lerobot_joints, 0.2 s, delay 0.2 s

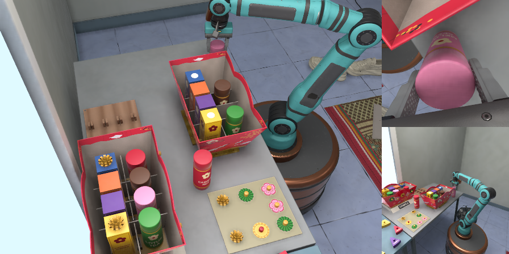R joints 47 -24 114 0 89 78, 300 -255 139, 0 0 -100, 82 -57 0, 62. Base. Camera 1160 734 1188, -38 -51 -77, -81 59 1
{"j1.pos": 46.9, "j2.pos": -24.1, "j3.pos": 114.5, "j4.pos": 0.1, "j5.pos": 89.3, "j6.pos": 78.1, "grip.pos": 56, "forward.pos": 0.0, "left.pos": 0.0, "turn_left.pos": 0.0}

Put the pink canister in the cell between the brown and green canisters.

{"j1.pos": 46.9, "j2.pos": -21.7, "j3.pos": 102.5, "j4.pos": 0.1, "j5.pos": 99.0, "j6.pos": 78.2, "grip.pos": 47, "forward.pos": 0.1, "left.pos": 0.0, "turn_left.pos": 0.0}
